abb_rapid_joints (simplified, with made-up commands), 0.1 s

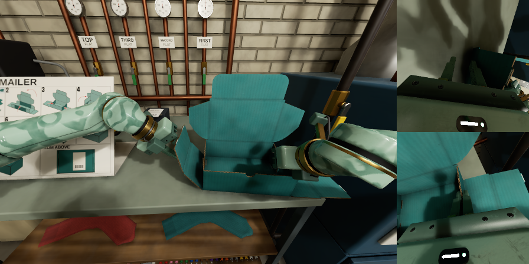R joints 142 53 -109 131 -145 86 60, 598 -202 896, 72 1 -69, 0 -100 -2, 3. L joints 119 47 -84 107 -100 67 48, 619 94 897, 31 -58 -75, 0 -79 61, 34. Torso joints 101. Base. Head 5 28. Camera 278 8 1155, 88 8 -47, 9 -100 0
T_ROB_R: MoveAbsJ [142.4,52.7,-109.4,131.2,-144.8,86.3,60.5], v10, fine, tool0;
T_ROB_R: g_MoveTo 2.9;
T_ROB_L: MoveAbsJ [119.2,46.7,-84.2,106.7,-100.3,67.4,48.5], v10, fine, tool0;
T_ROB_L: g_MoveTo 33.7;
Set_torso [100.7];
Set_base [0.0,0.0,0.0];
Set_head [4.9,28.0];

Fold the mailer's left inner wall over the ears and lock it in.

T_ROB_R: MoveAbsJ [142.1,51.5,-110.1,131.2,-146.3,87.2,61.3], v50, fine, tool0;
T_ROB_R: g_MoveTo 0.2;
T_ROB_L: MoveAbsJ [120.0,45.8,-82.7,107.8,-102.1,65.9,53.3], v150, fine, tool0;
T_ROB_L: g_MoveTo 41.6;
